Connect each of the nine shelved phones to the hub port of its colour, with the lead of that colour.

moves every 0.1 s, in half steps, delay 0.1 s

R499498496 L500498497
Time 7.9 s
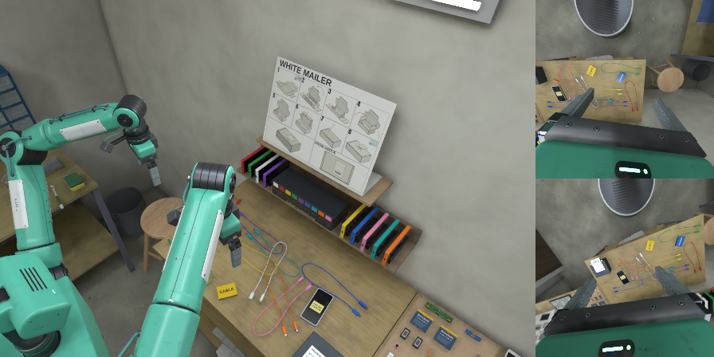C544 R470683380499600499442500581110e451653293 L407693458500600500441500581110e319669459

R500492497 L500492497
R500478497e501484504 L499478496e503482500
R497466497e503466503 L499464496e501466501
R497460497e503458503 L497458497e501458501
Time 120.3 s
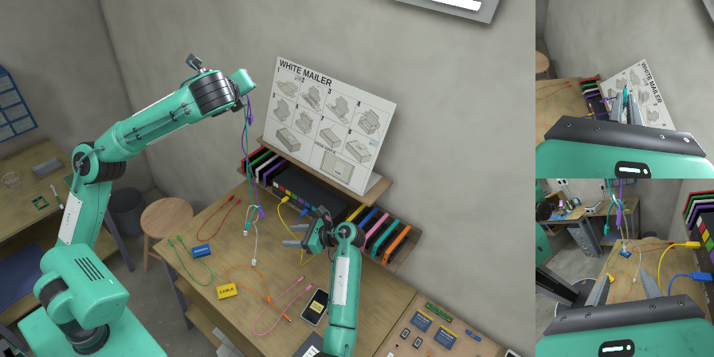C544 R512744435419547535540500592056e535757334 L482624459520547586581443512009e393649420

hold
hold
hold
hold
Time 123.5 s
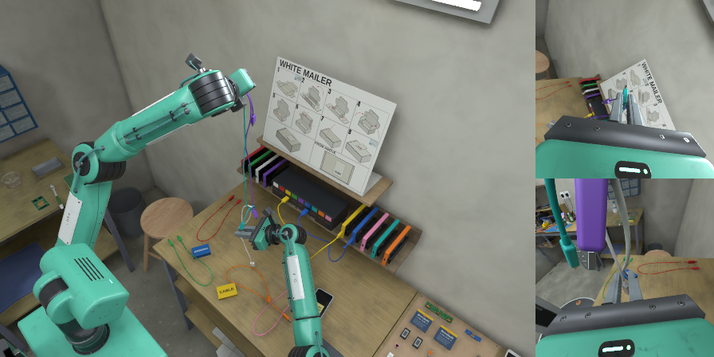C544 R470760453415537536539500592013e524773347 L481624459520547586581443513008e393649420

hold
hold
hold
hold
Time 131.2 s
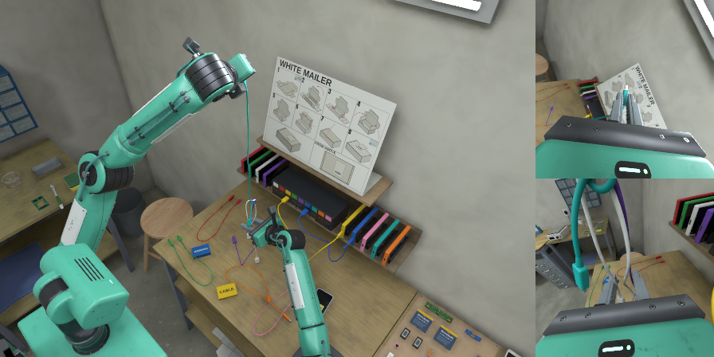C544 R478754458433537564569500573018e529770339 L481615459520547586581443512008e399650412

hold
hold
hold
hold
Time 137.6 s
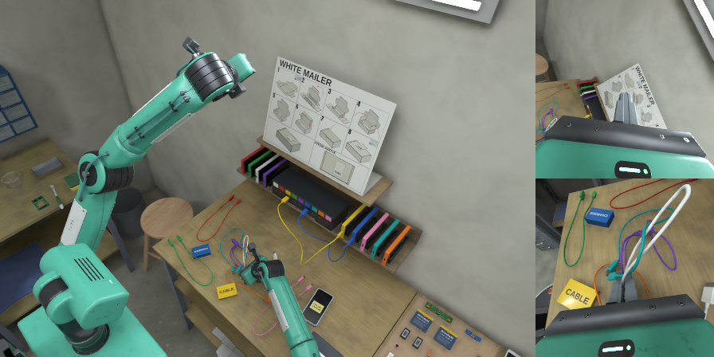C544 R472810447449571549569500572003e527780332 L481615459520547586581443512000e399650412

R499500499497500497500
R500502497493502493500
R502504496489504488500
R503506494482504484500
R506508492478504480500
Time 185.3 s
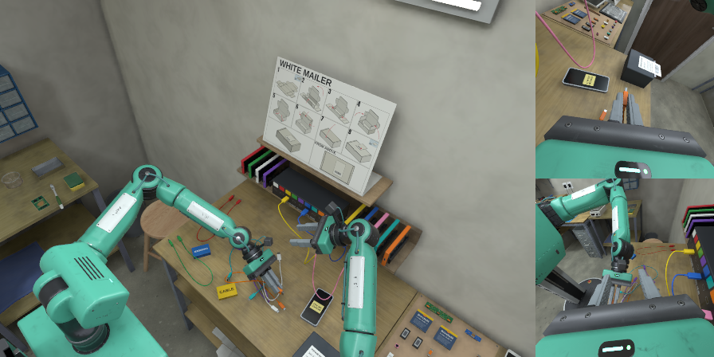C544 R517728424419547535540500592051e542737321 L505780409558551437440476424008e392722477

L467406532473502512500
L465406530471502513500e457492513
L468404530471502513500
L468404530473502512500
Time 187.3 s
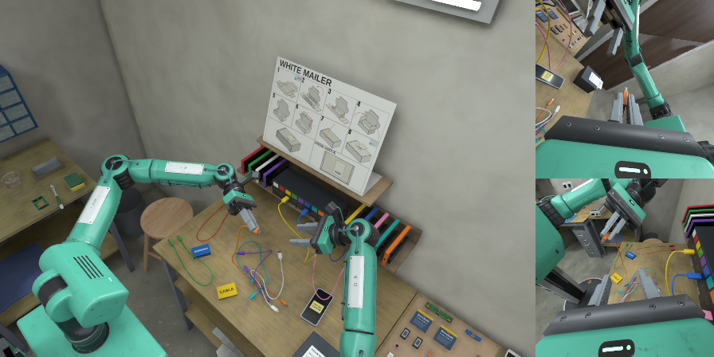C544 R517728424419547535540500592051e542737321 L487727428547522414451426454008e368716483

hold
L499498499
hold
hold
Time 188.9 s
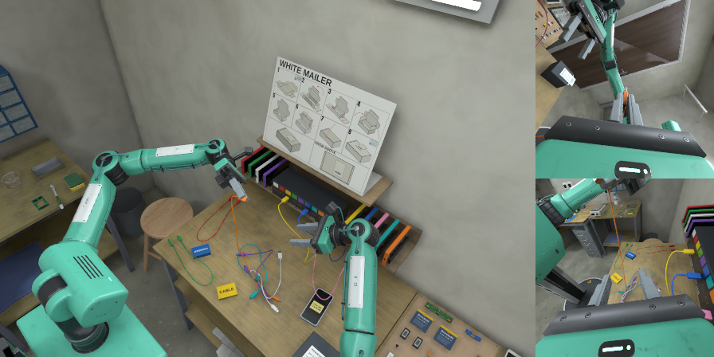C544 R517728424419547535540500592051e542737321 L479699438544505410462411477008e363711483

L490436507491500503500
L496442501
L497440497e513470490
L499432496e516464488
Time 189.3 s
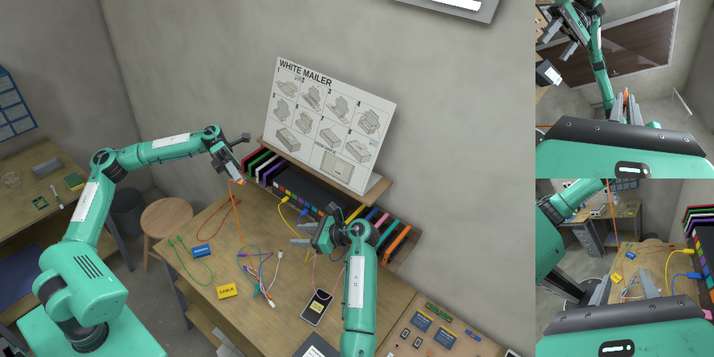C544 R517728424419547535540500592051e542737321 L477685440543500410463409482008e363707482

L497420497e520464486
L497408497e522458482
L497398497e526452478
L497394497e532450475
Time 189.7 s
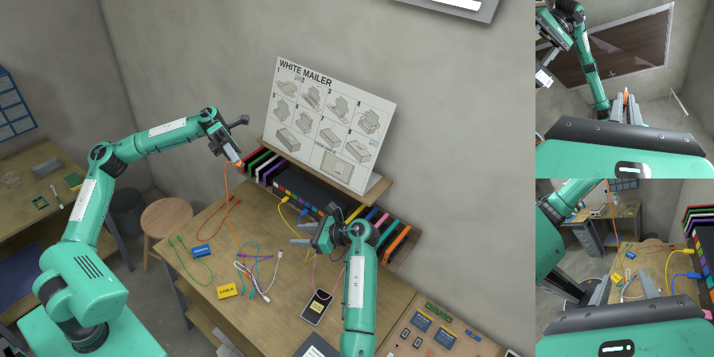C544 R517728424419547535540500592051e542737321 L477666440543501410463409482008e365698478

R496500498 L497392497
R487502504 L499392496
R474506508 L499394496
R454514516 L497394497
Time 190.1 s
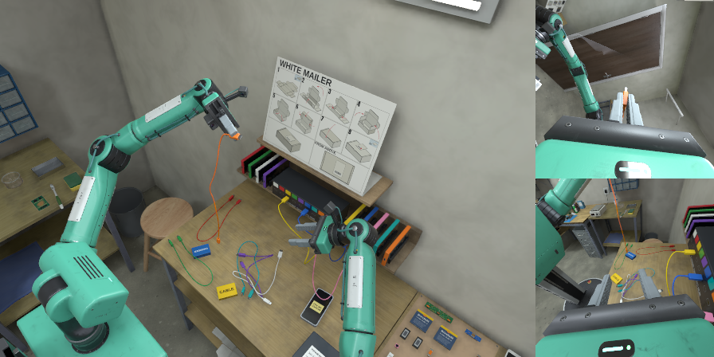C544 R516729425419547535540500592051e542737321 L477642440543501410463409482008e372687472

R437522524 L496394498500500500500e552446451
R430524528 L497402497e554448446
R434520526 L499418496e554460449
R450514520 L499442499e546474459
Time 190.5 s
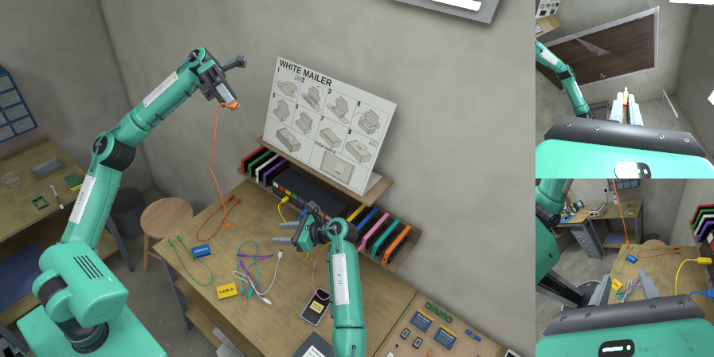C544 R502734431419547535539500592051e541740324 L477620440543501410464409481008e382675462

R467510512 L499466499e535486470
R484504504 L497484497
L496494498
hold
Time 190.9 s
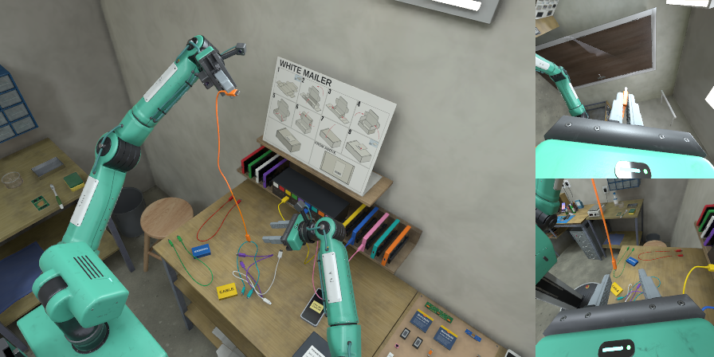C544 R497736433419547535540500592051e540741327 L478614440543501410463409482008e388670455

hold
L497500497
hold
L496500496
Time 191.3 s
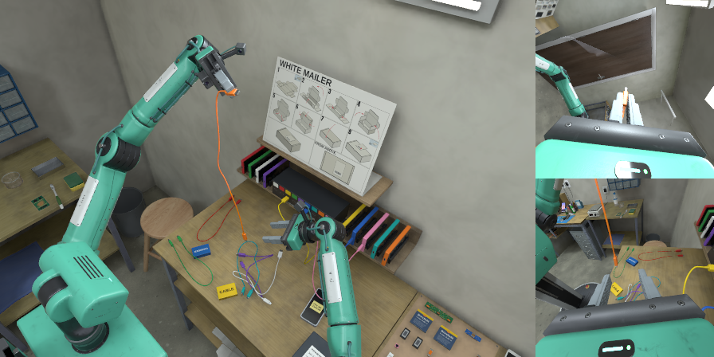C544 R497736433419547535540500592051e540741326 L478614440543501410463409482008e388670455

hold
hold
hold
hold
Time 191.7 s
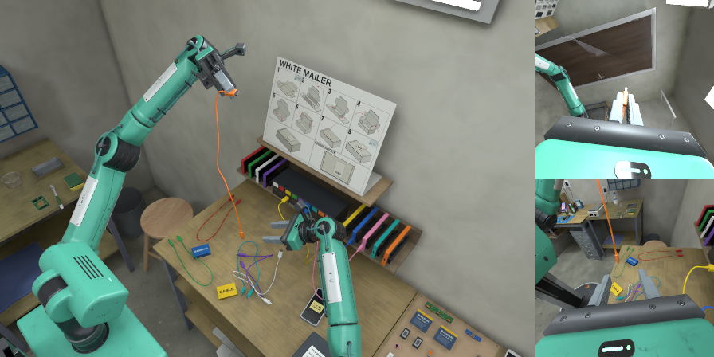C544 R497736433419547535540500592051e540741326 L477614440543501410463409482008e387670456

hold
hold
hold
hold
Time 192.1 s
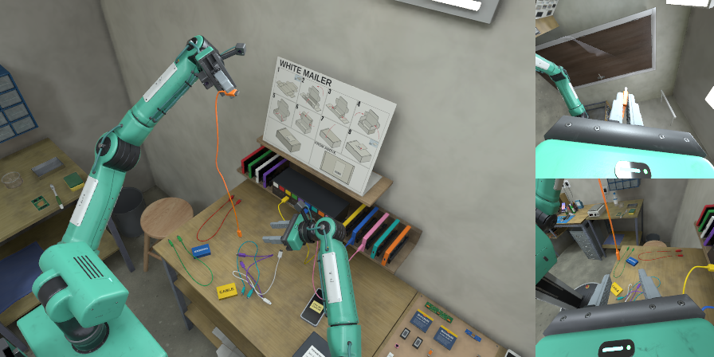C544 R497736433419547535540500592051e540741326 L477614440543501410463409482008e388670456

hold
hold
hold
hold
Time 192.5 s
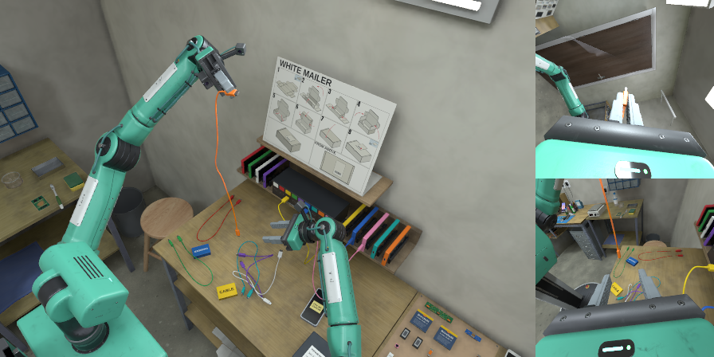C544 R497736433419547535540500592051e540741326 L477614440543501410463409482008e388670456

hold
hold
hold
hold
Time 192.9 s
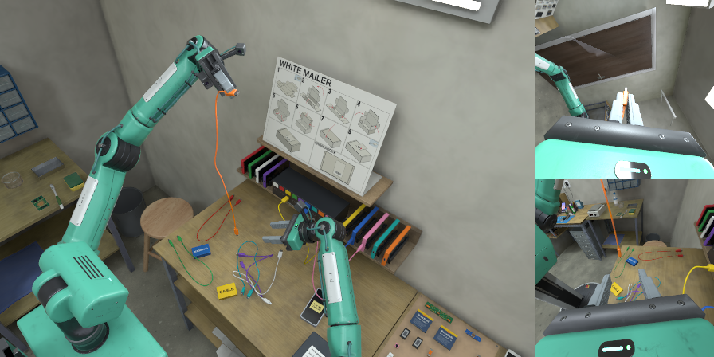C544 R497736433419547535540500592051e540741326 L477614440543501410463409482008e388670456

hold
hold
hold
hold
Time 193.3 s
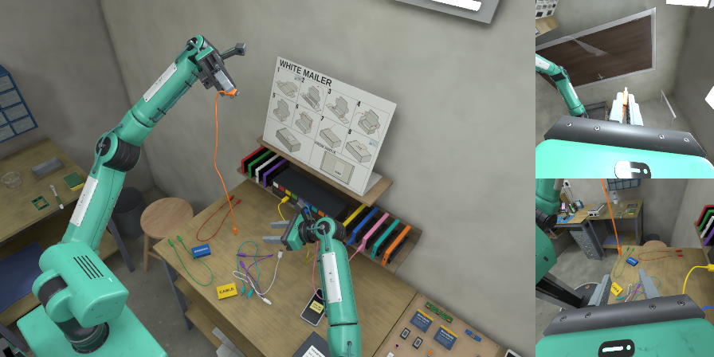C544 R497736433419547535540500592051e540741326 L477614440543501410463409482008e388670456

hold
hold
hold
hold
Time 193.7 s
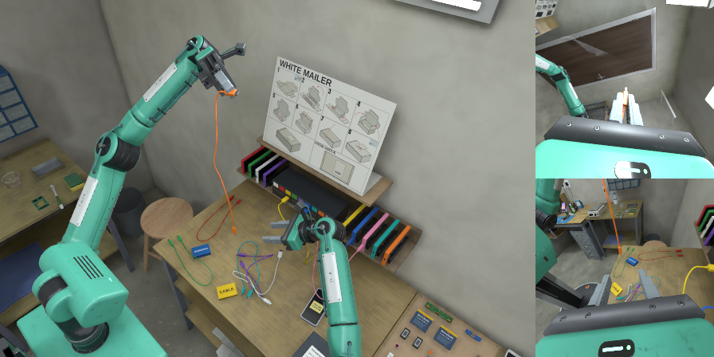C544 R497736433419547535540500592051e540741326 L477614440543501410463409482008e388670456

hold
hold
hold
hold
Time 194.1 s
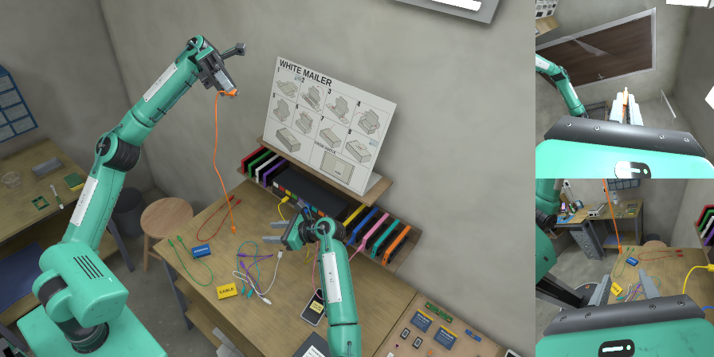C544 R497736433419547535540500592051e540741326 L477614440543501410463409482008e388670456

hold
hold
hold
hold
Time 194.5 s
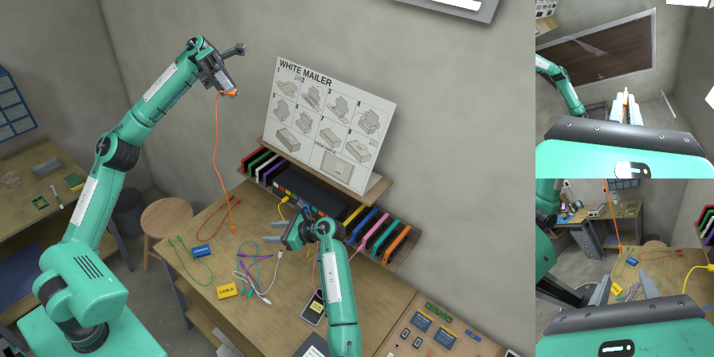C544 R497736433419547535540500592051e540741326 L477614440543501410463409482008e388670456

hold
hold
hold
hold
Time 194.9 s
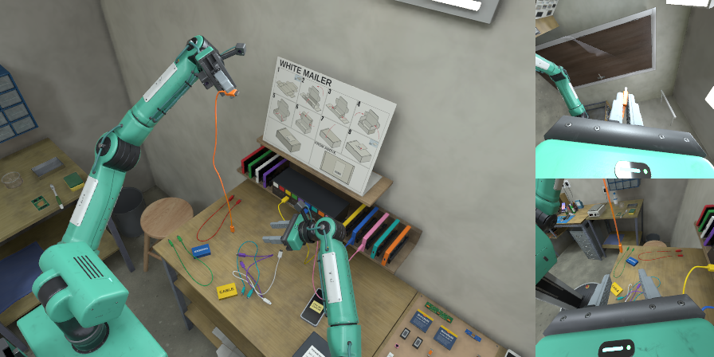C544 R497736433419547535540500592051e540741326 L477614440543501410463409482008e388670456

hold
hold
hold
hold
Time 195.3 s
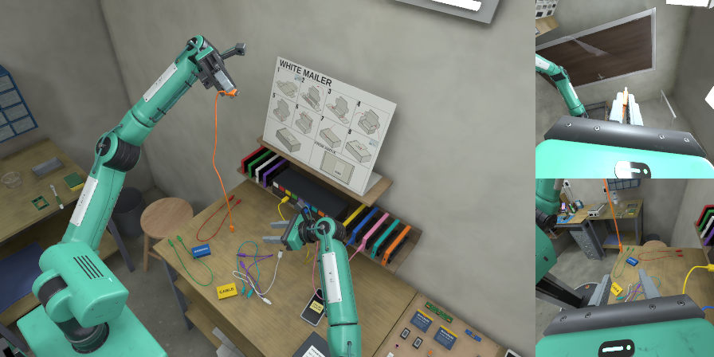C544 R497736433419547535540500592051e540741326 L477614440543501410463409482008e388670456

hold
hold
hold
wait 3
R483502505500500500489
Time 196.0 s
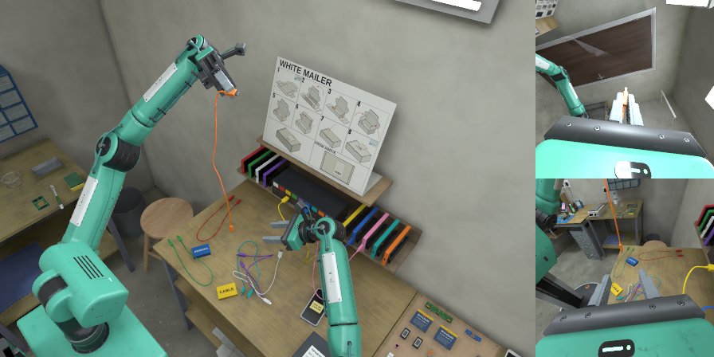C544 R497736433419547535540500592051e540741326 L477614440543501410463409482008e388670456

R464506512
R439512520500500497500
R419516527499500496500
R409518529499500496500
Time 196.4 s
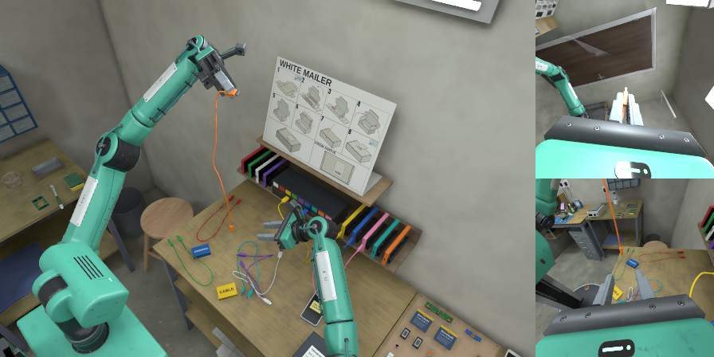C544 R489738436419548535540500592040e539742329 L478614440543501410463409482008e388670456

R410518530499500496500
R423518526e485496539
R440514521500500497500
R460510513
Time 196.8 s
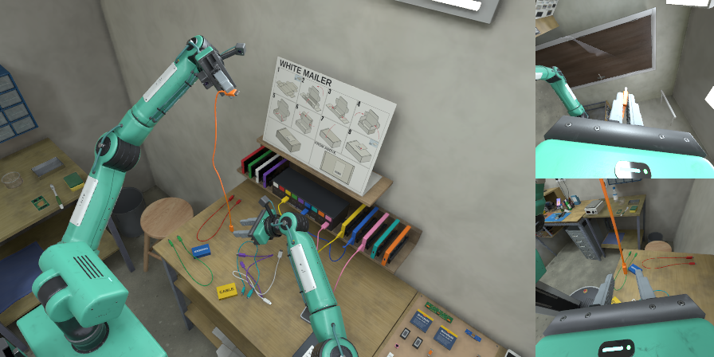C544 R471742443421551534539500592040e536742338 L477614440543501410463409482008e387670456

R476504506
R490502501
hold
hold
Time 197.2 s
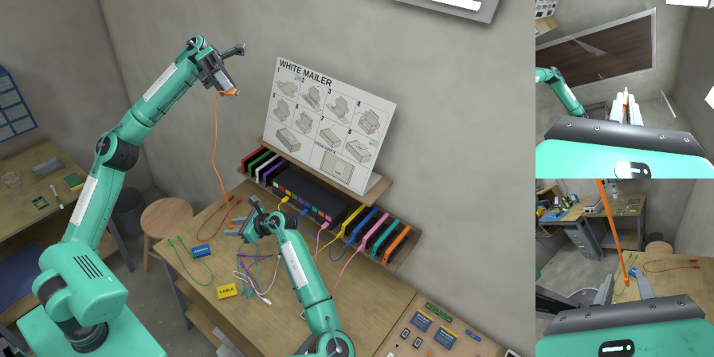C544 R465744445421551534539500592040e535742341 L477614440543501410463409482008e387670456

hold
R499498499
hold
R500498500500500500460
R503500500
hold
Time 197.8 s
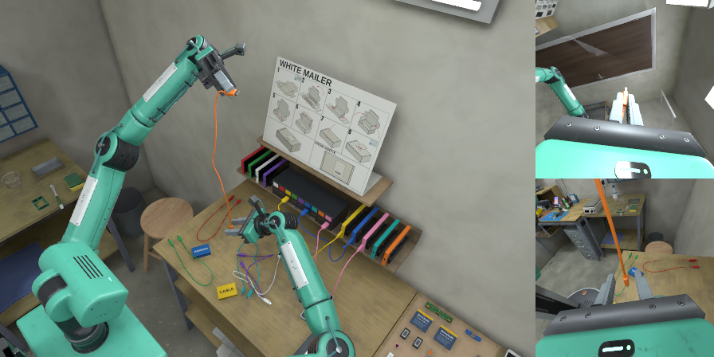C544 R465744445421551534539500592025e535742342 L477614440543501410463409482008e387670456

hold
hold
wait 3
R506500495500498497500 L500510497500496500500
R517500489502496493500 L506522497499494501500
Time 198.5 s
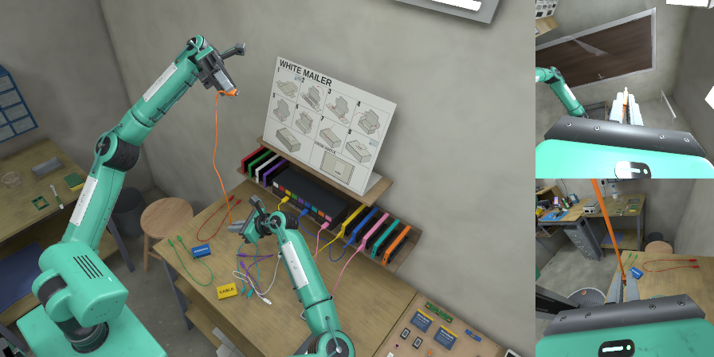C544 R465745445421551534539500592007e535742341 L477614440544501410463409482008e387670456

R530500482503492486500 L514540498496488501500
R545502474505488479500 L523560495494482503500
R556504469505484473500 L526576498494478503500
R563506465505482470500 L530586499493476504500
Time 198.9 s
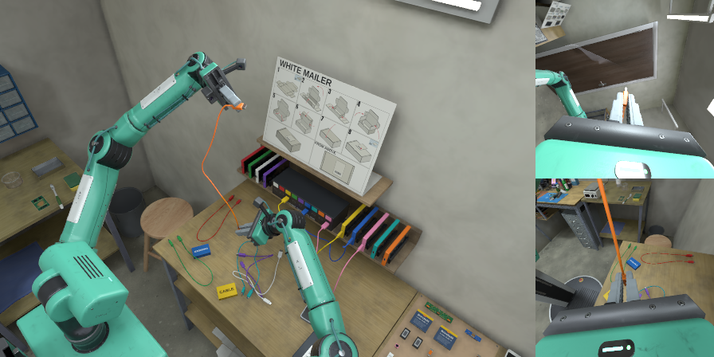C544 R474745441426560530532493594007e536739339 L482625440553498415467407481008e378675463

R568506464507480469500 L533590497493474504500
R568506464507480469500 L534590495493474504500e460534527
R569504462507482469500 L533588497491474503500e467532523
R569504462507482469500 L531588498493474504500e474534522
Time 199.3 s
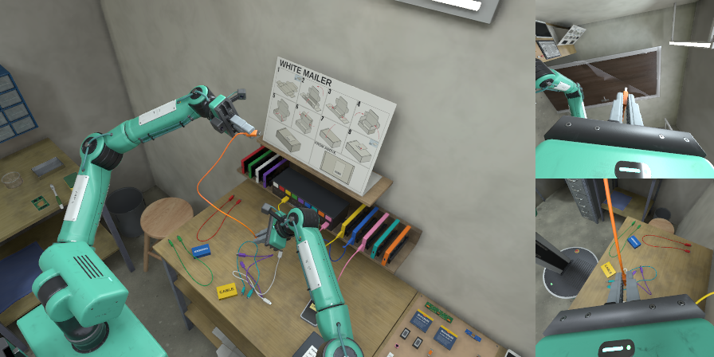C544 R489747433438575523515483597007e538734334 L489645439568495427473406481008e367683471

R569504465507482469500 L533588499493474504500e482534519
R567504467505482470500 L533588499493476504500e491532517
R570504467505482470500 L533590499493476504500e497534517
R570504467507482469500 L531586498493474504500e501536516
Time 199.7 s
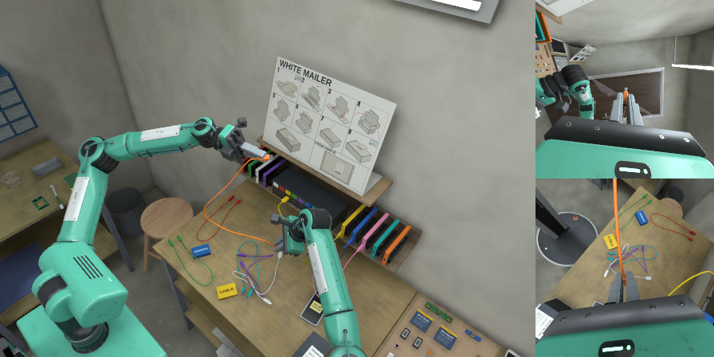C544 R505748426453586519496477597007e540730328 L497666440581494442480404482008e362691476

R569502465505482468500 L531588498491474503500e507540516
R569502465505482468500 L531588498491474503500
R570502467507482469500 L531588501493474504500
R570502467507480469500 L531590501493474504500
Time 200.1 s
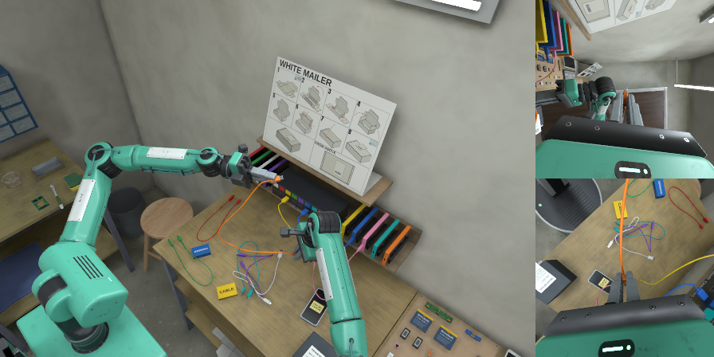C544 R521749418473594518477475594007e542726321 L504686440591493460486402485008e362699479

R570500467507480469500 L531590501493476504500
R570500467507482469500 L530588499493476504500
R569500468507482469500e504488460 L528588501491474503500
R569500468507482469500e504492460 L528588501491474503500
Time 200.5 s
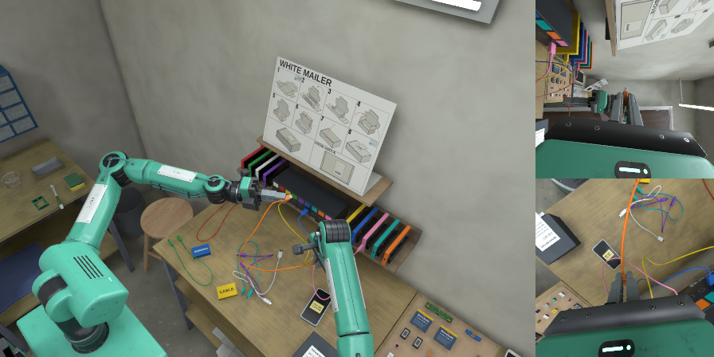C544 R537750411492598520458478588007e543725313 L511706440598494479491401488008e368711482

R569498468507482469500e504502460 L530588502493474504500
R569498468507482469500e502504462 L530588502493474504500
R569498468507482469500e501502458 L528590501491474503500
R569496471507482469500 L527588502491474503500
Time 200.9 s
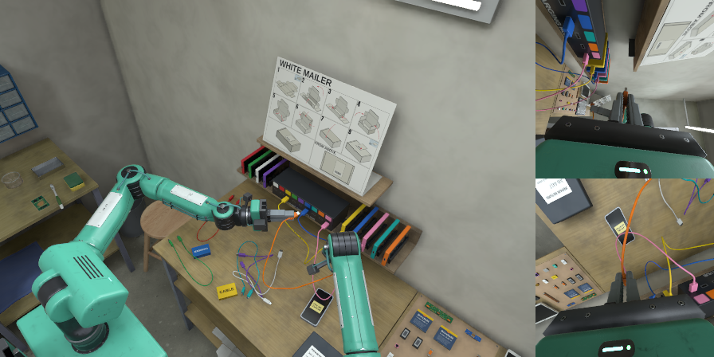C544 R553750404512596525441486580007e544724302 L518727440600496499496400493008e378727482

R567496472505482470500 L525586504491476503500
R564498478505484473500 L528580506493478504500e547558480
R558498492505488479500 L529562514494482503500e540540481
R551496504503492483500 L531544521496486501500e532532484
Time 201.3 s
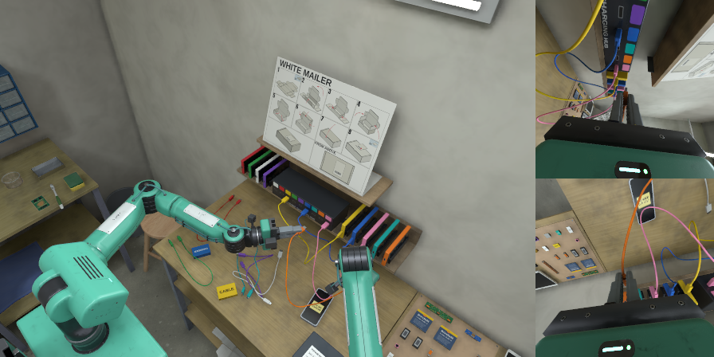C544 R568750399528591532430497571007e544725293 L525746442599499517500400499008e388742479

R542496521502496490500 L532524531499492501500e526518487
R537498534502498496500 L532508536e517504492
R532498536 L530498535e516498493
R525498529 L525496529e516498493
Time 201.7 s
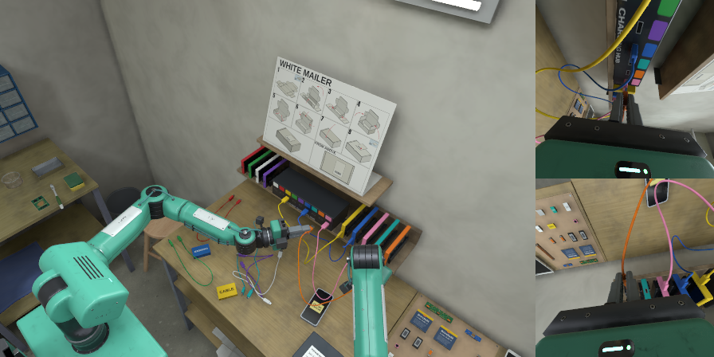C544 R578750404532588534427500568007e544725296 L533751449598500522500400500008e394746476

R516496520 L516496520e511500495
R508496512 L508496512e507502496
R501496507 L503496506e506502497
Le506502497
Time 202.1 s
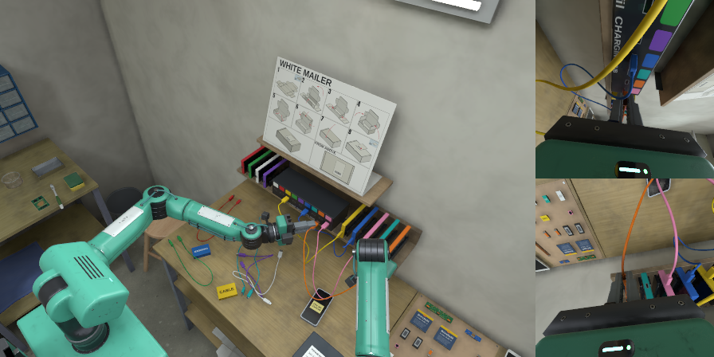C544 R582750408532588534427500569007e544725301 L537751452598500522500400500008e396745475

hold
L496498498499500499500
hold
hold
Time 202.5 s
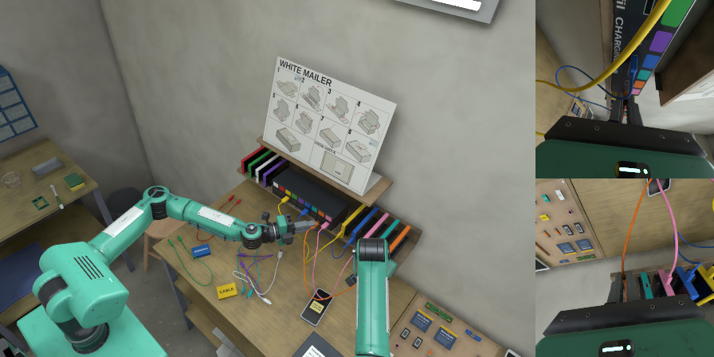C544 R582750408532588534427500569007e544725302 L537751452598500522500400500008e396746475

hold
hold
L497496503
L497494503
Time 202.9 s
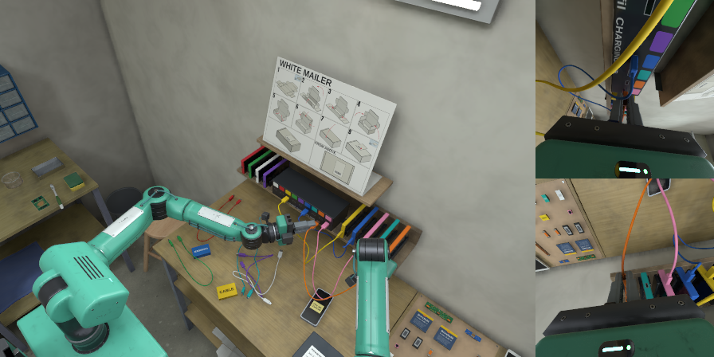C544 R582750408532588534427500569007e544725302 L537751453598500522500400500008e396746475

hold
hold
hold
hold
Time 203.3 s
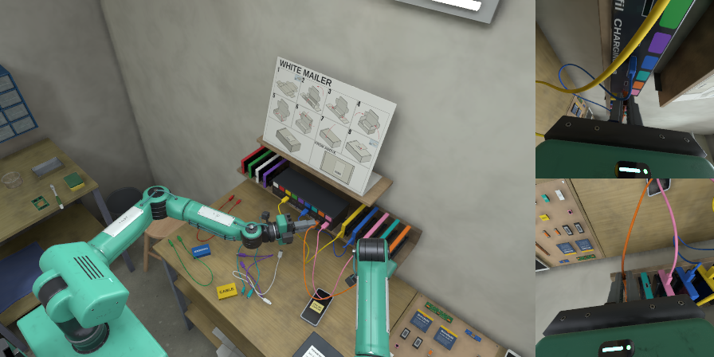C544 R582750408532588534427500569007e544725302 L537750453598500522500400500008e396746475

L500498511
L502498520500498500500
R496496501 L504498518
L504498510
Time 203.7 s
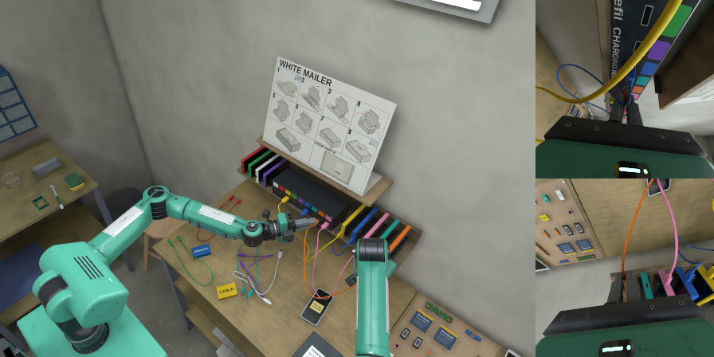C544 R582750408532588534427500569007e544725302 L537751456597500522500400500008e396746475

L504498502
L506498497
L507498496
L507498496
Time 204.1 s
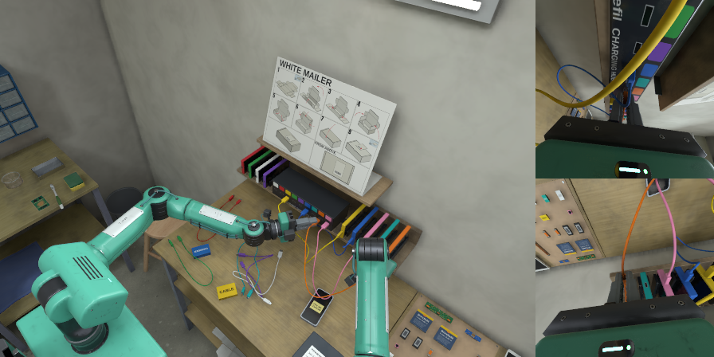C544 R582749408532588534427500569007e544725302 L538751456597500523500400500008e397746475

L504498496
hold
hold
hold
